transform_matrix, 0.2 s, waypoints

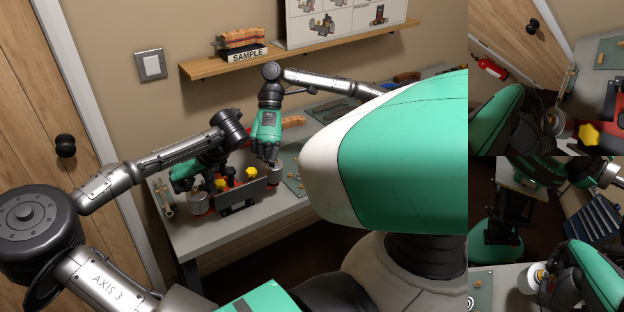R 474 -84 134, 1 0 -100, -79 61 0, 10, tips 17 29 106, 18 65 108, 6 43 73, -10 40 66, -22 40 57. L 474 136 134, 0 -1 -100, -69 -73 0, 10, tips 17 -29 106, 18 -65 107, 6 -44 74, -10 -41 65, -21 -40 59. Base. Camera -24 263 627, 71 -34 -62, -46 -88 -5
right matrix: -0.611 -0.792 0.007 0.474 -0.792 0.611 0.003 -0.084 -0.007 -0.004 -1.000 0.134; gripper: 0.010; thumb: 0.017 0.029 0.106; index: 0.018 0.065 0.108; middle: 0.006 0.043 0.073; ring: -0.010 0.040 0.066; little: -0.022 0.040 0.057
left matrix: 0.727 -0.687 0.003 0.474 -0.687 -0.727 -0.007 0.136 0.007 0.003 -1.000 0.134; gripper: 0.010; thumb: 0.017 -0.029 0.106; index: 0.018 -0.065 0.107; middle: 0.006 -0.044 0.074; ring: -0.010 -0.041 0.065; little: -0.021 -0.040 0.059
base: 0.000 0.000 0.000

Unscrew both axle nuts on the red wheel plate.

right matrix: -0.628 -0.778 0.007 0.474 -0.778 0.628 0.003 -0.084 -0.007 -0.004 -1.000 0.134; index: 0.018 0.065 0.107; middle: 0.006 0.043 0.074; little: -0.021 0.039 0.059
left matrix: 0.712 -0.703 0.003 0.474 -0.703 -0.712 -0.007 0.136 0.007 0.003 -1.000 0.135; index: 0.017 -0.065 0.107; little: -0.021 -0.039 0.059
